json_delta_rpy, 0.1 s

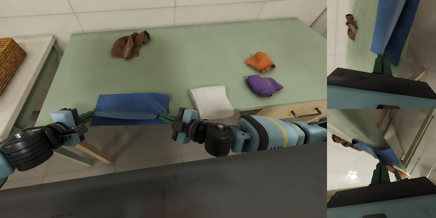R 427 -44 840, 66 64 -38, -70 34 -63, 2. L 473 229 839, 75 -30 -59, -60 5 -80, 2. Base. Head -8 58. Camera 187 -10 1282, 52 -7 -85, -14 -99 0

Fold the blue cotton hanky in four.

{"right": {"position": {"x": -1.8, "y": 0.3, "z": -3.8}, "rotation": {"roll": 0.1, "pitch": -0.9, "yaw": 0.1}, "grip": 0.00}, "left": {"position": {"x": -1.9, "y": 0.2, "z": -2.8}, "rotation": {"roll": 0.1, "pitch": -1.3, "yaw": 0.2}, "grip": 0.00}}
